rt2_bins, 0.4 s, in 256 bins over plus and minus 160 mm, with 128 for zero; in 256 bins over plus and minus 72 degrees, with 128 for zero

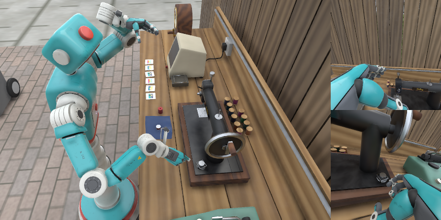R 416 -195 89, 37 46 -81, 78 -63 0, 22, tips 10 9 72, 10 53 73, 4 29 49, -7 26 43, -14 25 39. L 318 94 420, 51 -63 -58, -84 -52 -17, 63, tips 10 8 81, 14 -69 82, 3 -70 83, -8 -70 80, -19 -69 68. Camera 324 -684 820, 5 71 -71, 100 -7 -1

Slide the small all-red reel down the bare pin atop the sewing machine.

0 107 191 125 127 128 143 164 128 128 128 128 128 128 128 128 128 128 128 128 128 128 128 128 128 128 128 128 128 0 128 128 128 128 128 128 128 128 128 128 128 128 128 128 128
